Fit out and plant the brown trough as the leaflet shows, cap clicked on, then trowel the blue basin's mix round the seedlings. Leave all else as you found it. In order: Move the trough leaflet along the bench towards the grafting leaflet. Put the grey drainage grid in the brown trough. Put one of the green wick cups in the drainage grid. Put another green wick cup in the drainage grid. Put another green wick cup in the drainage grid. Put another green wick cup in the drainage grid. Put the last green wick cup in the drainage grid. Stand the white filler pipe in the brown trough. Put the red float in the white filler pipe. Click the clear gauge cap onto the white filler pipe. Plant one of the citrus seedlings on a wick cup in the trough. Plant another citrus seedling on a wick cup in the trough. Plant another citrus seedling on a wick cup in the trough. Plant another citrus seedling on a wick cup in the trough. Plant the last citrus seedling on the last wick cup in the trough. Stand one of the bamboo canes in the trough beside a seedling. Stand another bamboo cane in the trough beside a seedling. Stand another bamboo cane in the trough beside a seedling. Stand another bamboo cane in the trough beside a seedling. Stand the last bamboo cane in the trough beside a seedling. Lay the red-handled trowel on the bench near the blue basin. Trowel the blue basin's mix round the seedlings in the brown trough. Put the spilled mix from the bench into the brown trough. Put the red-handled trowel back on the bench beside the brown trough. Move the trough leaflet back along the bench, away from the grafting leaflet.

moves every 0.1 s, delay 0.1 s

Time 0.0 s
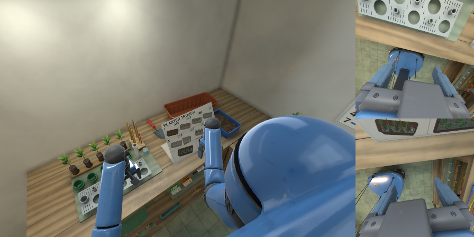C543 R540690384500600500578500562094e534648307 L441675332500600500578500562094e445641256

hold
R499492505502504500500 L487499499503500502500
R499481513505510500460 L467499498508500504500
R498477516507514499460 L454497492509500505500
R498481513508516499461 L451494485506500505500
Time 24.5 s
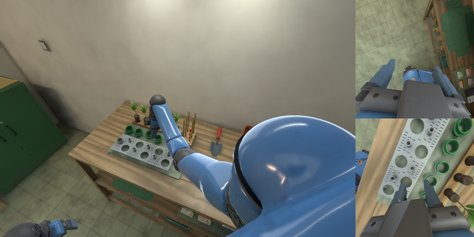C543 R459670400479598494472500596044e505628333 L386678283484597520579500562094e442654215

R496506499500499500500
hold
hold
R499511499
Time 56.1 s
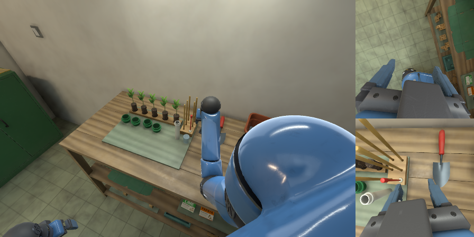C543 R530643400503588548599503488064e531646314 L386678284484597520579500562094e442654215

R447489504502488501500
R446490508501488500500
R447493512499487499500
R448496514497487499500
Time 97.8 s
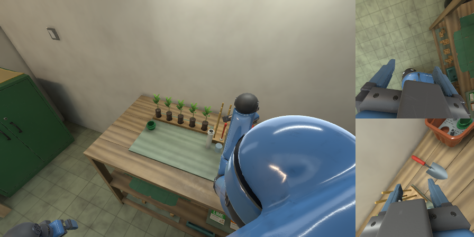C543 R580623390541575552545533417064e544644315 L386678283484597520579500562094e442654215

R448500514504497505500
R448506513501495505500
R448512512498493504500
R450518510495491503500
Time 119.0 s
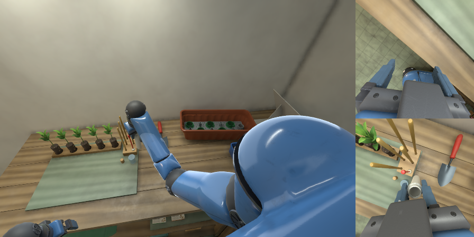C543 R447648384478594527580501560034e500638316 L386678283484597520579500562094e441654215

R548490525504511502500
R548487524505510502500
R548485523505510502500
R548484523505511501500
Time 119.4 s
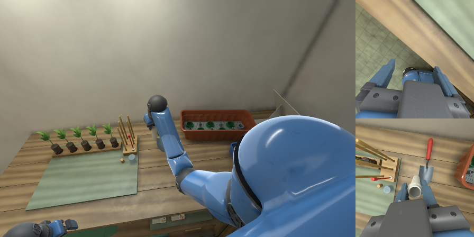C543 R468643395480591537588501547034e509640318 L386678283484597520579500562094e442654215

R549484522504511501500
R549485520504511501500
R551488519503511501500
R552492518502511500500
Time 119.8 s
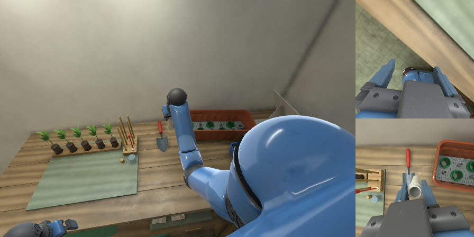C543 R490637405485588545595500532034e517639322 L386678283484597520579500562094e442654215

R553495516501512500500
R553500513499512500500
R554504511498511499500
R554506510496511499500
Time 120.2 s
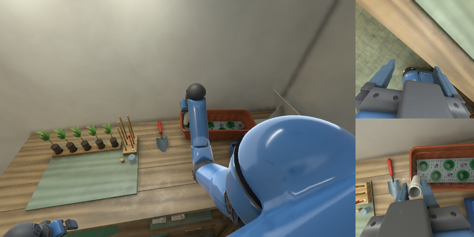C543 R514635412492587548599501514034e526638326 L386678283484597520579500562094e442654215

R554508509495511499500
R553510507495511500500
R553510506495511500500
R554509506494511500500
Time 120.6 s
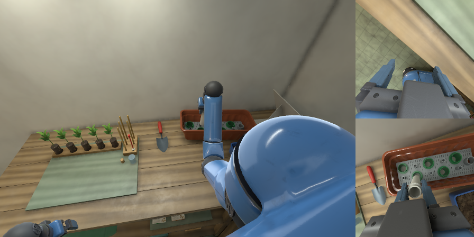C543 R538638416500591542600501498034e535636329 L386678283484597520579500562094e442654215

R554508506493511501500
R553506506493512501500
R553504507494512501500
R553503509495511501500
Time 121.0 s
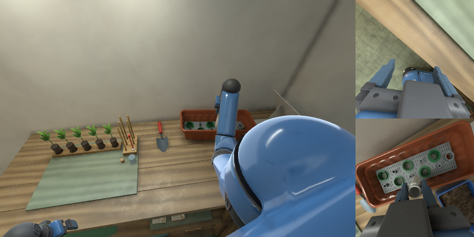C543 R562642419506595532598501480034e545630335 L386678283484597520579500562094e442654215

R553503512496510501500
R552504515498510500500
R550506517499509500500
R548511518500508500500
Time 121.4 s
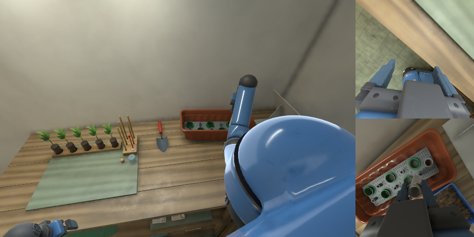C543 R586644424508597524593501464034e556620341 L386678283484597520579500562094e442654215

R543514517501507500500
R526509510501504499500
hold
hold
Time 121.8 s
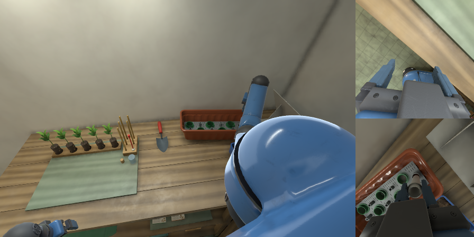C543 R604649430510597523589501455034e565609346 L386678283484597520579500562094e441654214

R498499500500500500500
hold
hold
hold
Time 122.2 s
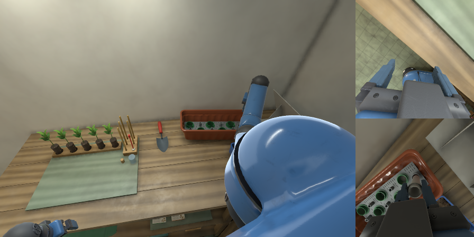C543 R604649430511597523589501455034e565609346 L386678283484597520579500562094e442654215

hold
R499504501
R498509502
R499518502
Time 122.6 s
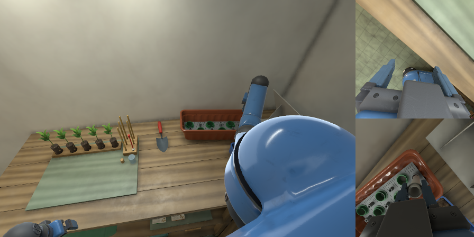C543 R604650431511597523589501455034e565609346 L386678283484597520579500562094e441654215

R500526501
R500528500
R500525500
R500519499
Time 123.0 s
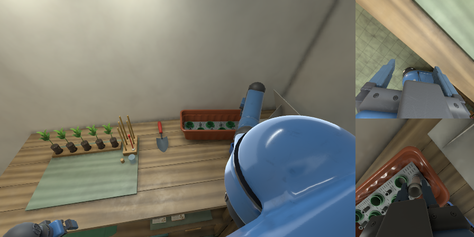C543 R604661431511597523589501455034e564611345 L386678283484597520579500562094e442654215

R500512499
R500506500
hold
hold
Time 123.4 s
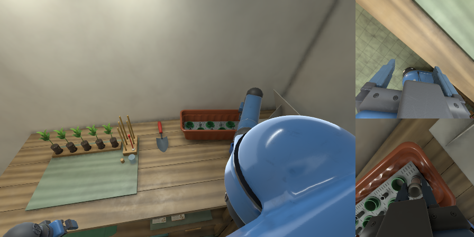C543 R604667431511597523589501455034e564611345 L386678283484597520579500562094e442654215

R500500499500500500516
hold
hold
R500500500
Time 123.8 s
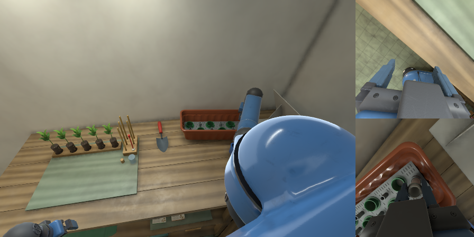C543 R604667431511597523589501455034e564612345 L386678283484597520579500562094e442654215

hold
hold
R499496499
R498483496
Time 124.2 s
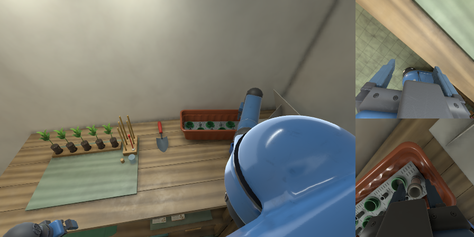C543 R604667431511597523589501455050e564611345 L386678283484597520579500562094e442654215

R496470493
R488463489499498500500
R478463487499496501500
R466469486499494501500
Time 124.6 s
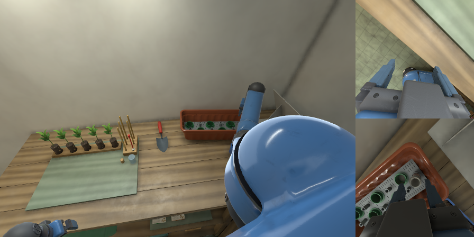C543 R601656428511597523590500456050e562615343 L386678283484597520579500562094e441654215

R456476486500492500500
R450483488501490499500
R448486489502488499476
R447488490505487499500
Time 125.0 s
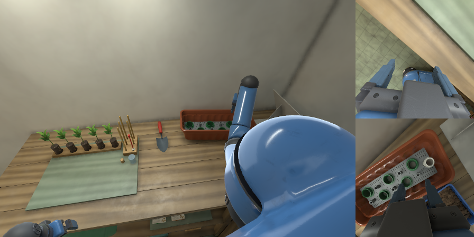C543 R583644422508596525594500467050e554623340 L386678283484597520579500562094e442654215

R446489491507486499500
R446491491508486498500
R446492491508486498500
R446494490507486499500
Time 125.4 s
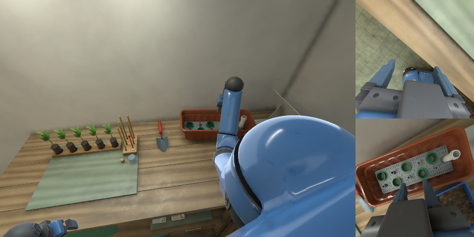C543 R559639418505593536599500487033e544632334 L386678283484597520579500562094e442654215

R446495489506486500500
R446495489505487500500
R446495488505487500500
R446496487504487501500
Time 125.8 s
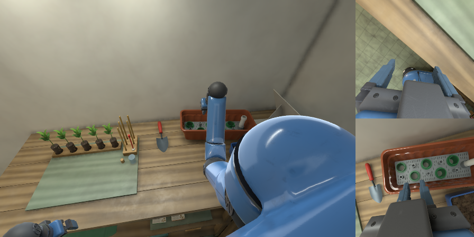C543 R535637414498589546600498508026e534638327 L386678283484597520579500562094e442654215

R446496486503488501500
R446496486502488501500
R447498485502488501500
R447498485501488501500
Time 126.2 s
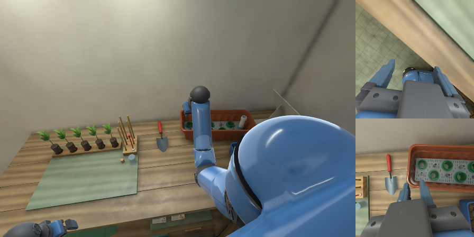C543 R511635408488586549596498526026e525640323 L386678283484597520579500562094e442654215

R447498484500488501500
R447499483500489501500
R448500482500490500500
R448500482499490500500
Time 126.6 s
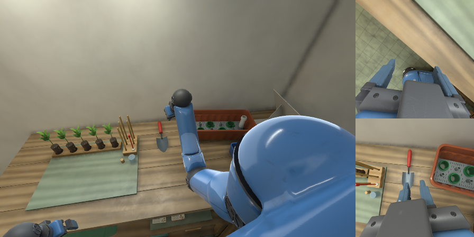C543 R487634401479586547590499543026e517641320 L386678283484597520579500562094e442654215

R448501482499490500500
R449502481498490500500
R449502480497490500500
R449503479496491499500
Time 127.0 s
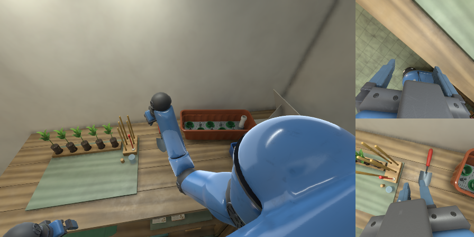C543 R464635392473587542583499556026e508640318 L386678283484597520579500562094e442654215

R451507480496492498500
R455517484496493497500
R461523489497494498500
R478516495498496499500
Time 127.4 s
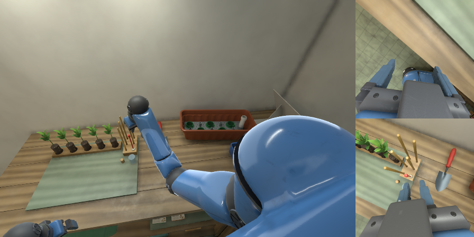C543 R442639384471590533575500566026e498637317 L386678283484597520579500562094e442654215

R494505499
hold
hold
R501500500
